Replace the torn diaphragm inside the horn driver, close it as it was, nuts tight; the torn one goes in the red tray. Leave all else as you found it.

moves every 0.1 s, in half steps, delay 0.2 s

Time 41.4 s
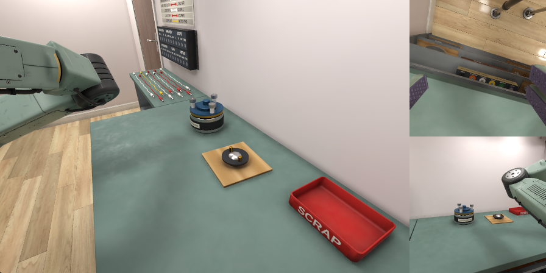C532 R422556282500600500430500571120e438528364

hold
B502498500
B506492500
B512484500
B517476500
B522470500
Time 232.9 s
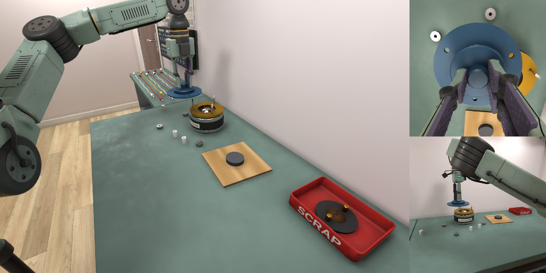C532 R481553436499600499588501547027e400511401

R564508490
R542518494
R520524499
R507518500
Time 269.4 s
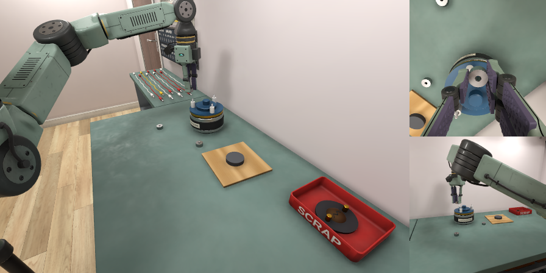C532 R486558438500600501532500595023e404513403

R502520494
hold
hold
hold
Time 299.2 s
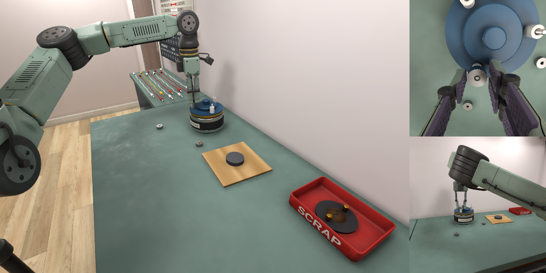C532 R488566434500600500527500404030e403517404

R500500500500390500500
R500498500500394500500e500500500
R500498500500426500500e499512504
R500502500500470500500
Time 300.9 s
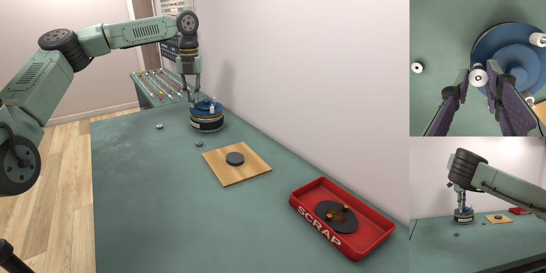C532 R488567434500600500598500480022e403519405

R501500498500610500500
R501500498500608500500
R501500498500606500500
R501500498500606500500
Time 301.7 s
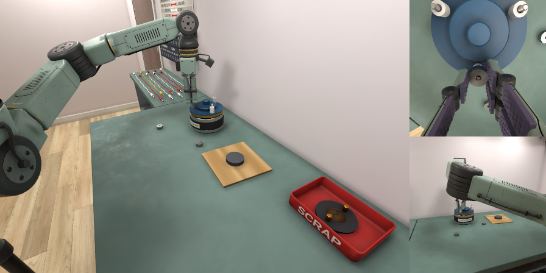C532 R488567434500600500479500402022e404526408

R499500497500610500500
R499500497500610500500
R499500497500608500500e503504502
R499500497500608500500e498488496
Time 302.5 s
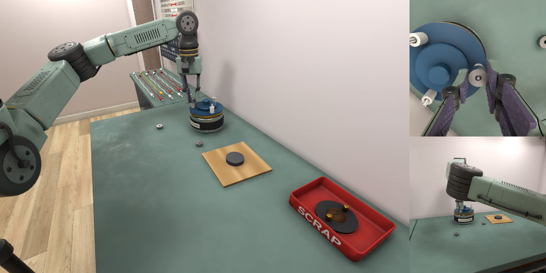C532 R488567434501600500402501522022e404527408

R498500499500562500500
R498498499500526500500
hold
R500500500500500500500
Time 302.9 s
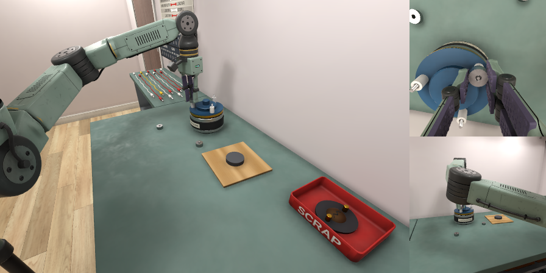C532 R488567434501600500436501577022e404529409

hold
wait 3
R500500500500498500511
hold
hold
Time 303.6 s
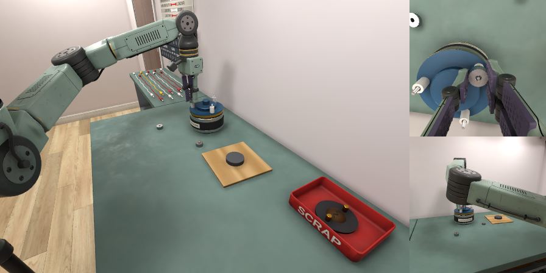C532 R488567434501600500438501579022e404529409

hold
R500498500
R500482500
R499462497502498501500
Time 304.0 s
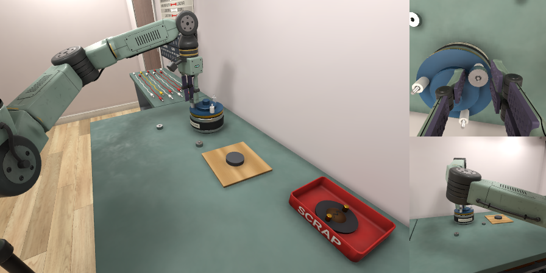C532 R488567434501600500438501578034e404529409

R503456481501476503500
R507464464499448502503
R509480451500424500500
R509494446500412500500
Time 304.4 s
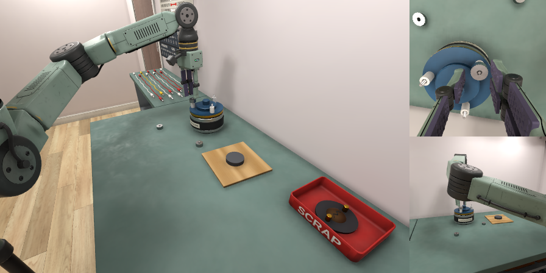C532 R488561432500600500433500574034e406526408

R509500446500406500500
R508504448500406500500
R508506452500408500500
R508508452498404499500
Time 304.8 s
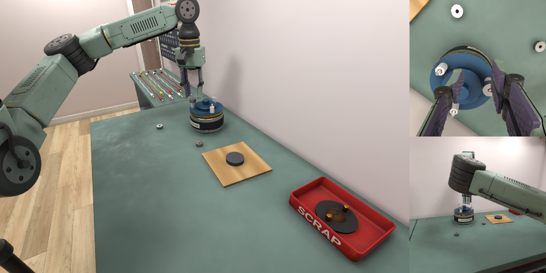C532 R490558421500600500402500521037e405521406

R509512453498404499500
R507518457498406499500
R506524458500406500500e498498499
R507530461500406500500e501514506
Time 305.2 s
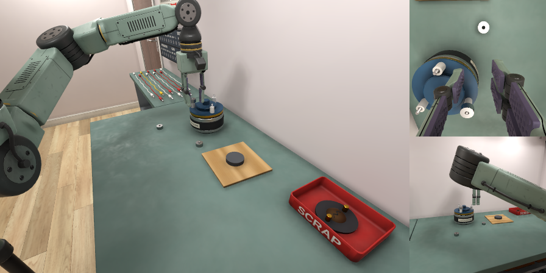C532 R492560411500600500411500455037e404516404

R507538464500406500500e505524511
R505546467498404499500e500516507
R505558474498416499500e501530513
R503568481500430500500e502540516
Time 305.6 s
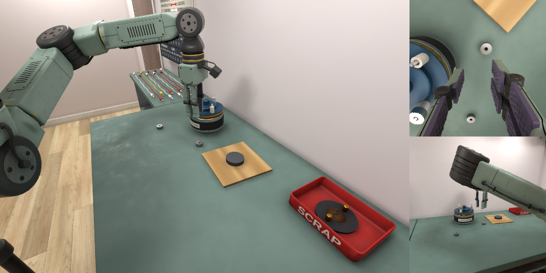C532 R493566403499600500461500408037e404517404

R503564488500458500500
R502550494500482500500
R499528497
hold
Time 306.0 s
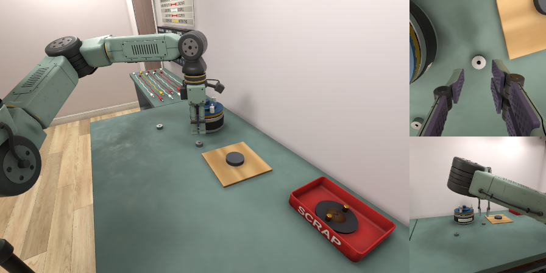C532 R494580398500600500510500400037e404523407

hold
hold
R499514502
R499526502
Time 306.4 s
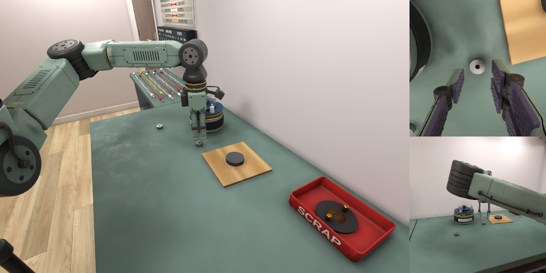C532 R494583398500600500511500401037e404525407

R499534502
R500534500
R500530500
R500526500
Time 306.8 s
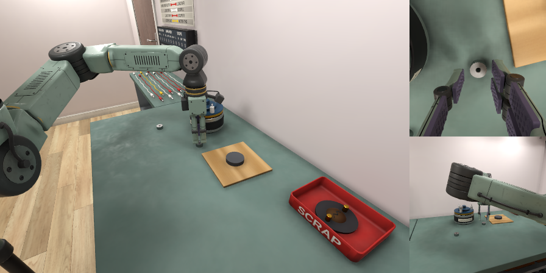C532 R494588398499600500511500401037e404527408

R500514500
hold
hold
R500500500501502498481
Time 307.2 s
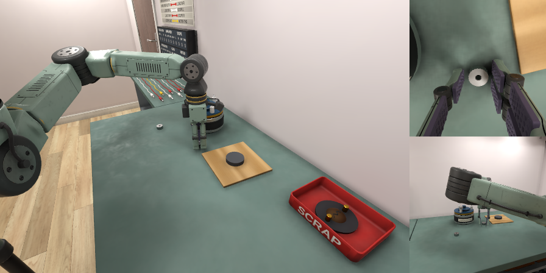C532 R494593398500600500511500401037e404529409

hold
R500500500500500500500
hold
hold
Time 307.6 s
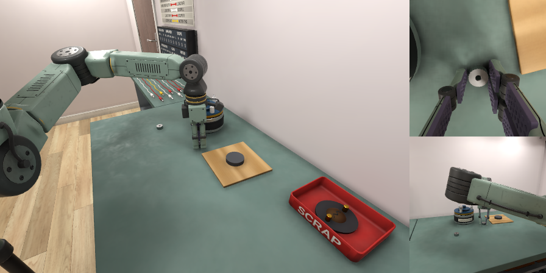C532 R494593398500600500510500401025e404529409

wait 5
R500502500
hold
hold
R500478500
R500450500
R502420501
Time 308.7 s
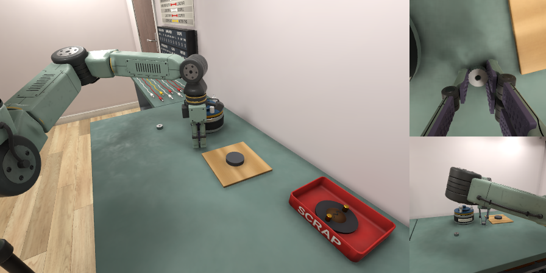C532 R494593398500600500511500401023e404529409

R502402504500496500500
R503406509500478500500
R507424514500454500500
R512444518500430500500e516484494
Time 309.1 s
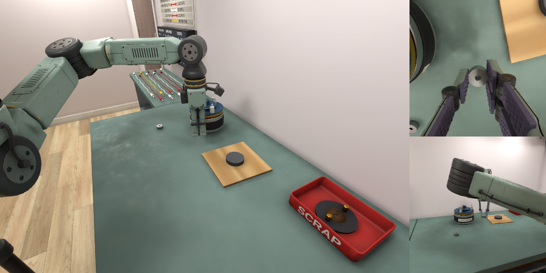C532 R494578399500600500512500401023e404522406

R513458520500412500500e517492497
R512468522500404500500e514480490
R512472525500400500500e516488494
R514478526500402500500e518496498
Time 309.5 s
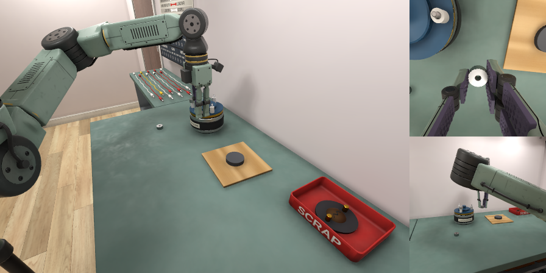C532 R496565402500600500556500417023e407517404

R515482529500402500500e517486492
R516486530500402500500e518498498
R517486528501400498500e522502500
R518494531500400500500
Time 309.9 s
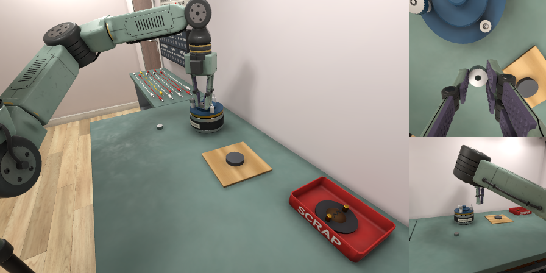C532 R499560407500600500594500466023e410514403

R518496534500400500500e523488491
R521498538500400500500e526508500
R519506537502404501500e525512502
R516520527502424501500
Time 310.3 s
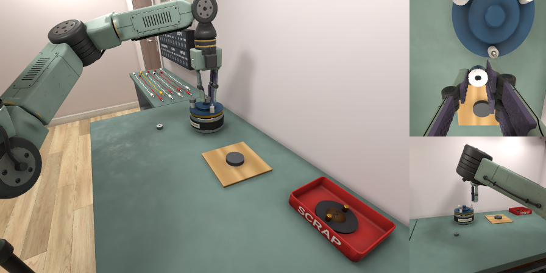C532 R503558414500600500589500546023e415513402

R511528517503446499500
R503520507501472498500
hold
R500500500
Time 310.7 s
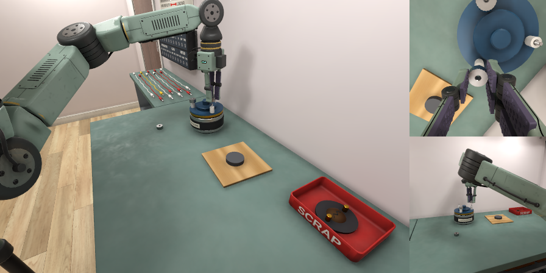C532 R506561420499600500550500587023e419515402

R500500500500500500500
hold
hold
hold
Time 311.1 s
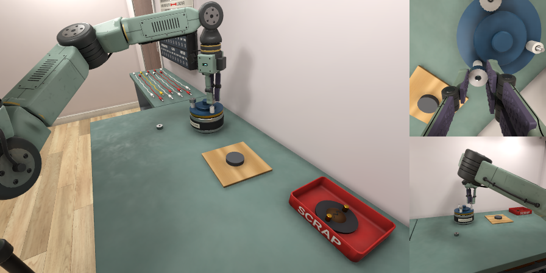C532 R506562420500600500546500589023e419515402

R499502497
R499506497
R501508498
R500508500
R500510500
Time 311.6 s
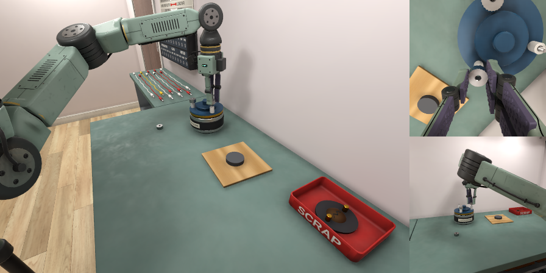C532 R506563420500600500546500589023e418515403

R500512500
R500500500
hold
hold
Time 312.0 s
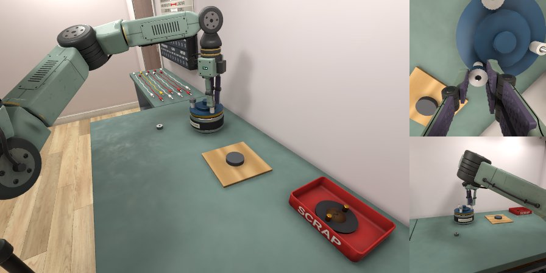C532 R506565420500600500546500589023e418516403

hold
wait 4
R500502500
R500504500
R500508500
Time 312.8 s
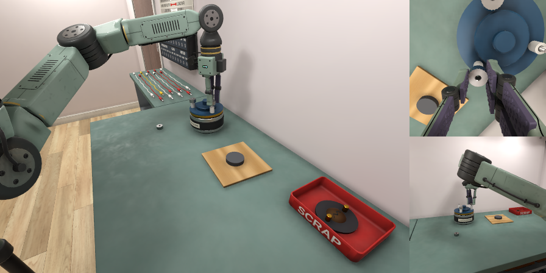C532 R506564420500600500546500589023e418516403

R498508499
R498510499
R500510500
R498510499
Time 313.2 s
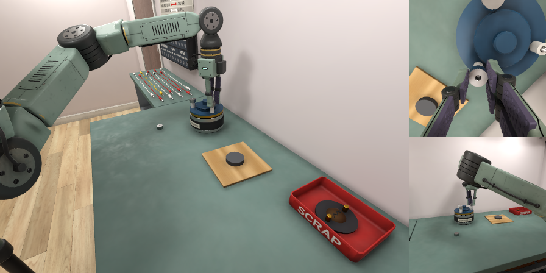C532 R506565420500600500546499589023e418516403

hold
hold
R500500500
hold
